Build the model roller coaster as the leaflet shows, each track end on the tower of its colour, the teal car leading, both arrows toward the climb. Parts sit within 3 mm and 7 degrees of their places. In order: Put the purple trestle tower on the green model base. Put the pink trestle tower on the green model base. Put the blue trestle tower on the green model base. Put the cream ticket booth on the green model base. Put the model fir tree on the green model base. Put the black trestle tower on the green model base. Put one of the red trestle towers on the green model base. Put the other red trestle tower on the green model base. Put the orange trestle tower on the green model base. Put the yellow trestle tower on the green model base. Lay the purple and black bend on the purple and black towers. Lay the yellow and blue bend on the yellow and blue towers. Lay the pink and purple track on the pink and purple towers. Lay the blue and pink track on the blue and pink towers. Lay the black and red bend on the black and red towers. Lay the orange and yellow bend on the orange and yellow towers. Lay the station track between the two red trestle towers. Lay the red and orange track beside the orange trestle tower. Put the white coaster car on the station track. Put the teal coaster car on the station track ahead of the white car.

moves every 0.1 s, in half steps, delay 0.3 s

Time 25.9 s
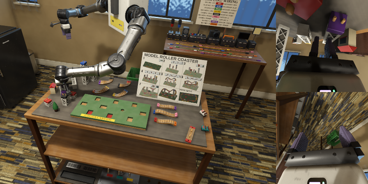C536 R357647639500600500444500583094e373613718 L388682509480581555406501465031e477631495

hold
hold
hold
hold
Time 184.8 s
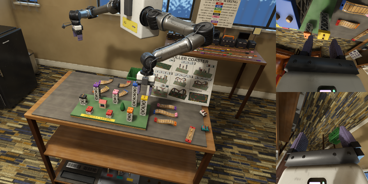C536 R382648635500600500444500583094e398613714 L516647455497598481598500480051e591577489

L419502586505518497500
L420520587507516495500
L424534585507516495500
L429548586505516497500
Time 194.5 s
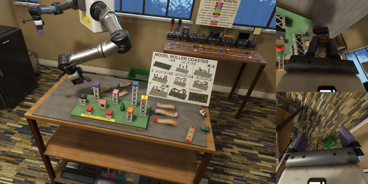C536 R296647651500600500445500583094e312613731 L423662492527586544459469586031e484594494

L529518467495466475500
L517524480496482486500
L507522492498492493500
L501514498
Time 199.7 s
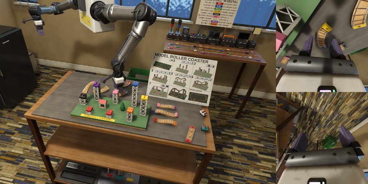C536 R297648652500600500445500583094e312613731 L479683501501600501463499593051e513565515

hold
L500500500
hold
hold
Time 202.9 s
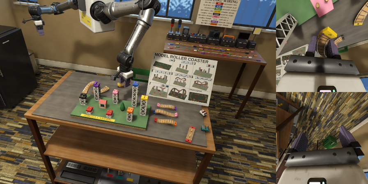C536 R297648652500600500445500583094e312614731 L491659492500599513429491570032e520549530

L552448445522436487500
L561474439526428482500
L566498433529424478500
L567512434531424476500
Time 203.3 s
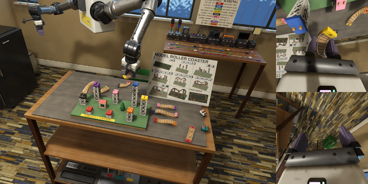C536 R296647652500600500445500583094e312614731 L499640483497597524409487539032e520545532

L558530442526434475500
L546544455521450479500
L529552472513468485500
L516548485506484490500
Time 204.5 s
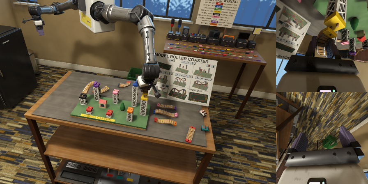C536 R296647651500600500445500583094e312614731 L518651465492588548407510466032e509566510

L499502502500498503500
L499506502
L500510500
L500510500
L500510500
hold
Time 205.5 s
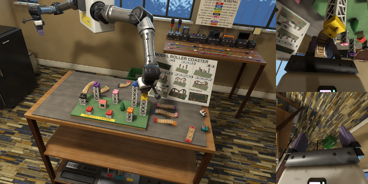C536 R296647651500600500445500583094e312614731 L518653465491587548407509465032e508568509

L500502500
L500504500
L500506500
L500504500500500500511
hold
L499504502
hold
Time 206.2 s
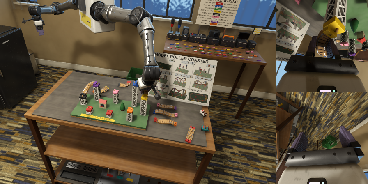C536 R296647651500600500445500583094e312614731 L518654465490587548407509465032e508568509

hold
hold
hold
L501490493
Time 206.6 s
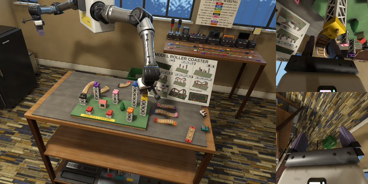C536 R296648651500600500445500583094e312614731 L518654465491587548407509465043e508568509

L502476489500500500505
L509454489497496497500
L520440496495488493500
L542450507489474485500
L561474518483458477500
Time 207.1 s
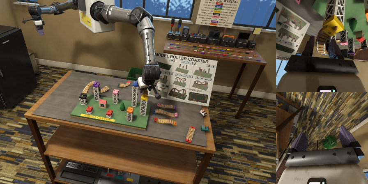C536 R296647651500600500445500583094e312614731 L518649463491588547407509464046e509566510

L577516529477446472500
L583552532472442474500e532492533
L579584528474444478500e536526528
L569598524477450483500e534548521
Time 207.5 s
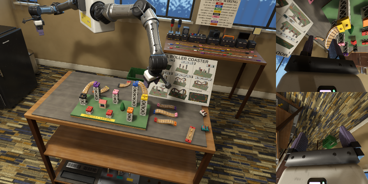C536 R296648651500600500445500583094e312614731 L530644466493594534422516439048e513557517

L561608521479454487500e522560508
L561610521479456487500
L557604520479458490500
L549592516481462492500
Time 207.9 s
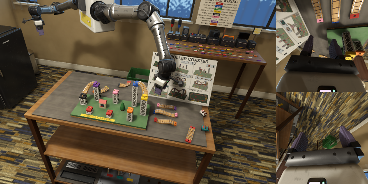C536 R296648651500600500445500583094e312613731 L545663472496599516453512413048e519566521

Re500498500 L533562507485476495500e531562534
Re500498500 L520540504493486496500e547562562
L516530506494490498500e539554559
L512528505497492497500e518544531
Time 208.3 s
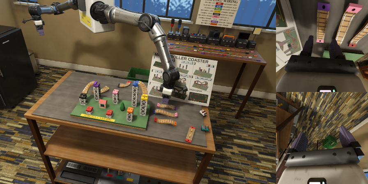C536 R296647651500600500445500583094e312613731 L555682475499600503477503403048e523579523

L504520501497496497500e508526515
L501512498498498499500e503516508
L502506501
hold
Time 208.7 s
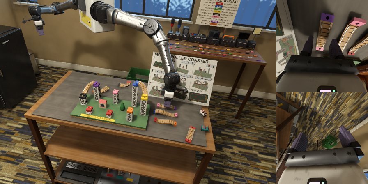C536 R296648651500600500445500583094e312613731 L557687476500600500483500401048e528589531

hold
hold
hold
L500506497499502502500
L498512496499504502500e503526508
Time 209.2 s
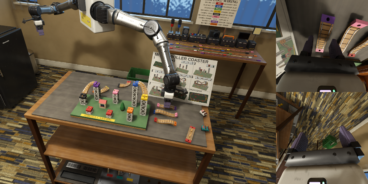C536 R296647651500600500445500583094e312613731 L557688476500600500483500401048e528590532

L498518499e506536518
L499522502502502501489e503540515
L500522500e498534509
L498516499e498524506
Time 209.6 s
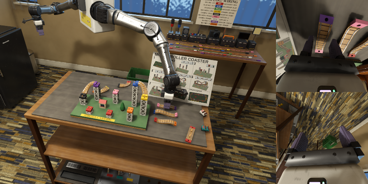C536 R296647651500600500445500583094e312613731 L557690476499600500481500402048e529594534

L500508500e499512504
Le500504503
hold
L500500500500500500463
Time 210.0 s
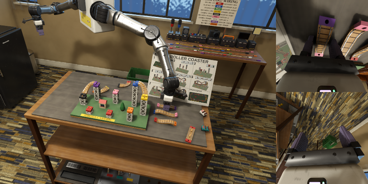C536 R296647651500600500445500583094e312613731 L557694476499600500481500402041e528599535

hold
L500500500
hold
hold
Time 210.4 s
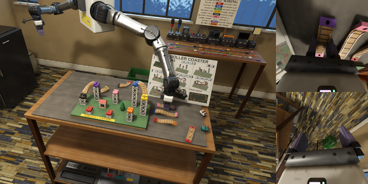C536 R296648651500600500445500583094e312613731 L557694476499600500481500402030e529599535

hold
L496490499500504500500
L490478499500508500500e510482513
L482456500499518502500e519466524
L469436502500530503500e522448532
L455418503499544504500e524432531
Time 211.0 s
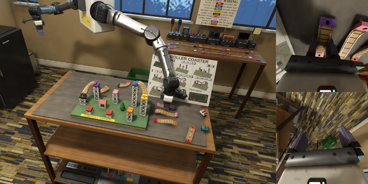C536 R296647652500600500445500583094e312613731 L556692476499600500479500402029e529597536

L445408503500552506500
L439404503499556507500
L438404502499560507500e509430526
L438404505499560507500e506436524
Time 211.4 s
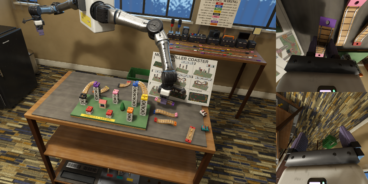C536 R296647651500600500445500583094e312613731 L549678476497600500456499410029e534584543

L436404503499560507500
L436408503498560509500
L434416504496562507500
L427432506495568509500
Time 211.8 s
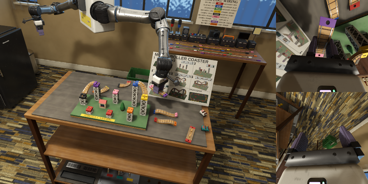C536 R296648651500600500445500583094e312613731 L536658477494600501424496436029e535571548

L420452505494576510500
L412472504492582512500
L407488504491584511500
L405500506489586509500
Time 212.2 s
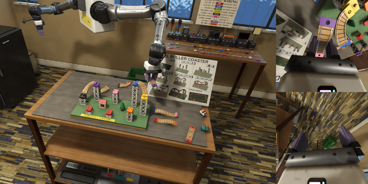C536 R296648651500600500445500583094e312613731 L522642477489599501403490477029e536566552

L408506506488586511500e499528483
L410516504487584512500e497532479
L410528504485584511500e493534471
L411536505485582511500e490536465
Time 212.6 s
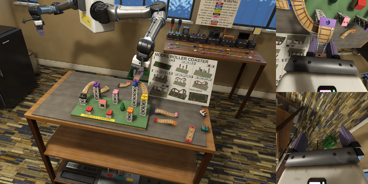C536 R296647651500600500445500583094e312613731 L503640478484599503409484537029e536569550

L412540504484580513500
L412544504481580513500
L415542504480578512500
L420540505481574510500
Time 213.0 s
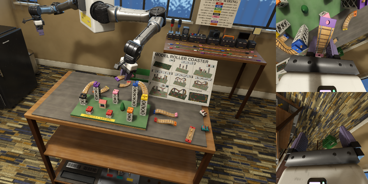C536 R296647651500600500445500583094e312613731 L485646479478597504447484583029e534576543

L429540503484564510500e480524459
L448536503488548508500e482522466
Re501504498 L466532503490530505500e487516478
L485520503496514502500
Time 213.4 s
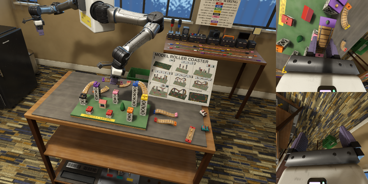C536 R296648651500600500445500583094e312613731 L466656480472596505505496600029e530581534

L494512500
L501506498
L501502498500500500500
hold
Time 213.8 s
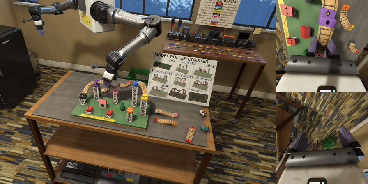C536 R296647651500600500445500583094e313614731 L461661480471595505519500598029e528583530

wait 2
L502500501
L503502500499498502500
L503506500
L500508500
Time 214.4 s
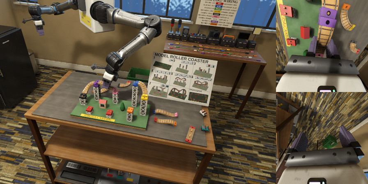C536 R296647651500600500445500583094e313614731 L462661480471595505519500598029e528583530

L500510500
L500508500
hold
L500502500
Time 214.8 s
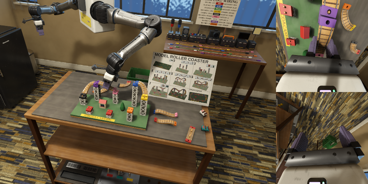C536 R296647651500600500445500583094e313614731 L462662480470595505518501598029e528583530

hold
hold
hold
L500502500
L500504500
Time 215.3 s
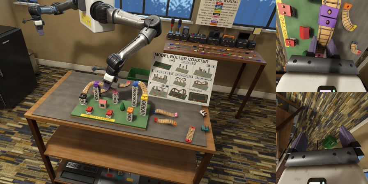C536 R296647651500600500445500583094e313614731 L462663480470595505518501598029e527583530

L500506500
L500504500500500500511
hold
hold
hold
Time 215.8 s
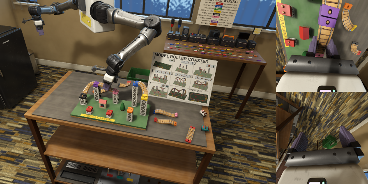C536 R296647651500600500445500583094e313614731 L462664480470595505518501598029e527583530

L500502500
hold
hold
hold
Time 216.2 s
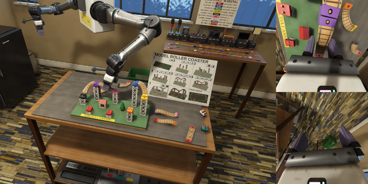C536 R296648651500600500445500583094e313614731 L462664480470595505518501598040e527583530

L500490500
L504478498500500500508
L517460496500500497500
L533446492500500494500
L559442487498500490500e520490535
L581444480498500487500
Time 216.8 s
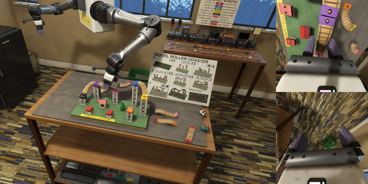C536 R296647651500600500445500583094e313614731 L463660480471596505518501598040e528582531

L599448477497500485500
L609452475497500485500
L610456473497500482500
L610462473497500482500e509482523
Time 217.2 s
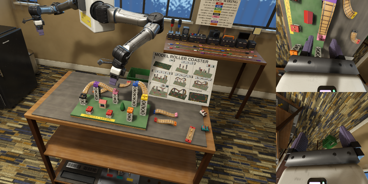C536 R296648652500600500445500583094e313614731 L478648476479598503518501598048e532579539

L614472471497500482500e507490519
L617484471497500482500
L616500473497500482500
L610516473497500482500
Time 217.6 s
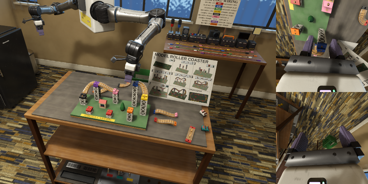C536 R296648651500600500445500583094e313614731 L502640471491600501518501598048e534575544

L602540477496500483500
L590562477496500483500
L577582481496500486500
L565596482498500487500
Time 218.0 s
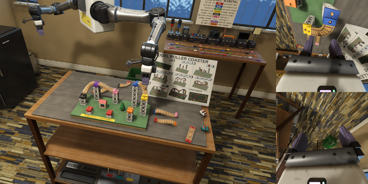C536 R296647651500600500445500583094e313614731 L525643466503600499518500598048e534575544

L557604486498500490500
L551606486498500490500e480556465
L547602488498500490500
L542594488497502492500
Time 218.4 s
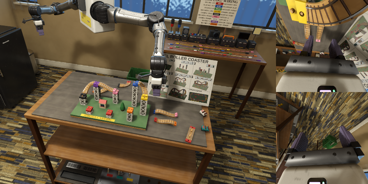C536 R296647651500600500445500583094e313614731 L539662462511599498518500598048e532582537

L530574489497502495500
L519554493498500496500
L510532495
L503516497
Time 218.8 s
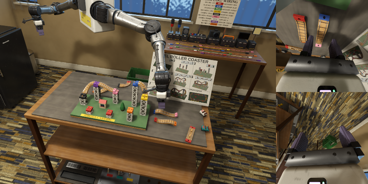C536 R296648651500600500445500583094e313614731 L548680460516599497519500598048e527594531

L500506500
hold
hold
hold
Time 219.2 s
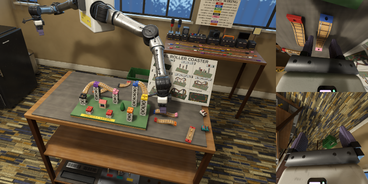C536 R296648651500600500445500583094e313614731 L549685460517599497518500598048e525597529

hold
L498506499
L498514499500502497500
L498526499e494524498
L500532500500502500489e495542503
L502532501e493544505
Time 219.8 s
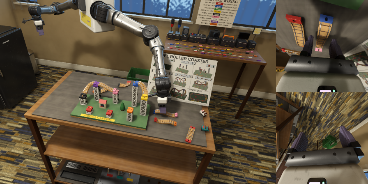C536 R296648651500600500445500583094e313614731 L549686460518598497519500598048e525598529

L499524502500500500500e493530502
L498514499
hold
hold
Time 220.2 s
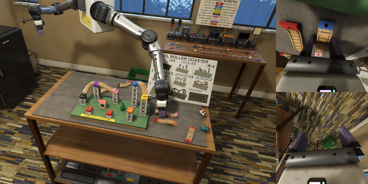C536 R296647652500600500445500583094e312614731 L549692460517598497519500598048e523605529

L500500500500500500463
hold
hold
hold
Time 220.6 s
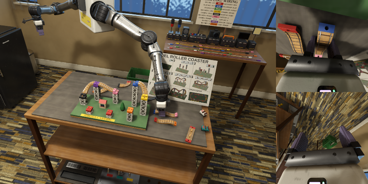C536 R296648651500600500445500583094e313614731 L549693460518598497519500598030e523606529

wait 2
L499490502500498500500
L496476502500496500500e512490513
L495450503497490500500e525480524
L492426503496482499500e529460530
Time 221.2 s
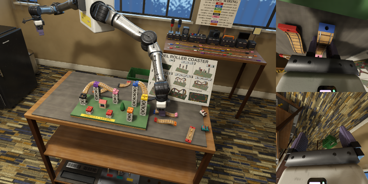C536 R296648651500600500445500583094e313614731 L549692460518598497519500598030e523605529

L486402504494474498500
L482390503494468498500
L480384504493466499500
L479386506493466499500
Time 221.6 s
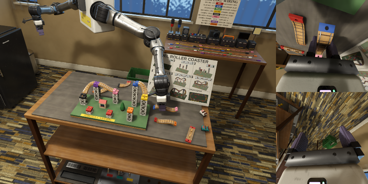C536 R296647652500600500445500583094e313614731 L547678460519598496507503600030e529597535

L475392508491462498500
L471404507489456498500
L465424510486444498500
L458446512484434497500
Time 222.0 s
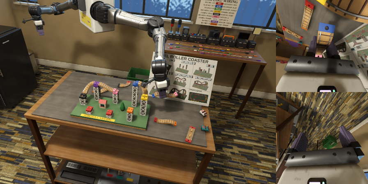C536 R297648652500600500445500583094e313614731 L543655462522597495482509598030e533584541

L453466512481424497500
L450476512476420498500
L449480514473418498500e503502508
L449482514473418498500e502506504
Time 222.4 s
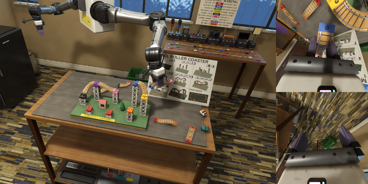C536 R296648651500600500445500583094e313614731 L535642464526596495442520579030e535579545

L449482514473418498500e500508500
Re499496502 L447480513470418498500e498510496
L449482514470418498500e500514497
L449484514467418498500e498516490
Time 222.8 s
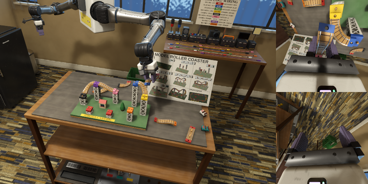C536 R296648651500600500445500583094e312614731 L523638467533594493408534522030e535579546

L449490514467420498500
L447496513466422500500
L449510514463422500500
L450522512463422500500e492532482
